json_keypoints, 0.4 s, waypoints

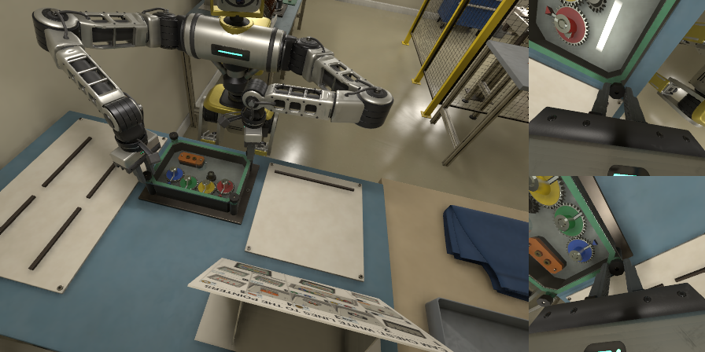R 461 -150 88, 0 0 -100, 95 -31 0, 25. L 296 114 89, 0 0 -100, -97 -23 0, 25. Base. Camera 873 196 692, -63 -3 -77, -17 98 11
{"right": {"points": [460.7, -149.3, 207.8, 439.3, -142.6, 87.8, 482.1, -156.7, 87.8]}, "left": {"points": [296.0, 113.2, 209.1, 274.2, 108.4, 89.1, 318.1, 118.6, 89.2]}, "base": [0.0, 0.0, 0.000]}

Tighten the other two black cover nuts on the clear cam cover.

{"right": {"points": [460.7, -149.4, 209.8, 442.9, -144.0, 89.8, 478.4, -155.3, 89.8]}, "left": {"points": [296.0, 113.3, 209.2, 277.9, 109.9, 89.2, 314.5, 117.2, 89.2]}, "base": [0.0, -0.1, 0.000]}
